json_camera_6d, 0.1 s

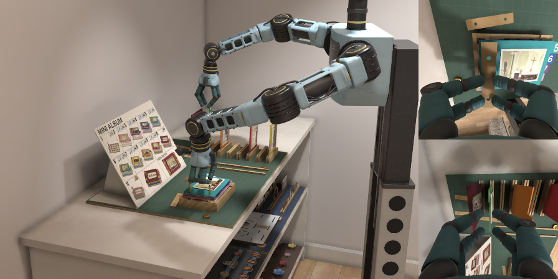R -10 -154 2443, -9 93 35, 93 21 -31, 13, tips 19 -14 131, 19 14 131, -19 15 131, -19 -14 132. L -18 146 1930, 7 88 46, 36 -46 82, 10, tips 19 13 109, 19 -13 109, -19 -13 109, -19 13 109. Base. Camera 1669, 0 -95 -32
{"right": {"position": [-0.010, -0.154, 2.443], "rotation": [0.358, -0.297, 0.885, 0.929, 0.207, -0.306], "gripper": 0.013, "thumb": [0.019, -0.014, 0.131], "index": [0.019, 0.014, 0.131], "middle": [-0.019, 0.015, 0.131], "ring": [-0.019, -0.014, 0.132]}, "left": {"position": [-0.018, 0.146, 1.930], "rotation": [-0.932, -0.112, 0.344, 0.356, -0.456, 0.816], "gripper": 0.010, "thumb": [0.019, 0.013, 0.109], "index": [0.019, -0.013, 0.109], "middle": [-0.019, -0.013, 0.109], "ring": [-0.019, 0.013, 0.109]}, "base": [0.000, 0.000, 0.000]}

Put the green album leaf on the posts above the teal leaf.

{"right": {"position": [-0.010, -0.154, 2.443], "rotation": [0.358, -0.297, 0.885, 0.929, 0.207, -0.306], "gripper": 0.013, "thumb": [0.019, -0.014, 0.131], "index": [0.019, 0.014, 0.131], "middle": [-0.019, 0.015, 0.131], "ring": [-0.019, -0.014, 0.131]}, "left": {"position": [-0.018, 0.150, 1.933], "rotation": [-0.932, -0.113, 0.344, 0.357, -0.456, 0.815], "gripper": 0.000, "thumb": [0.019, 0.011, 0.107], "index": [0.019, -0.010, 0.107], "middle": [-0.019, -0.008, 0.106], "ring": [-0.019, 0.009, 0.106]}, "base": [0.000, 0.000, 0.000]}
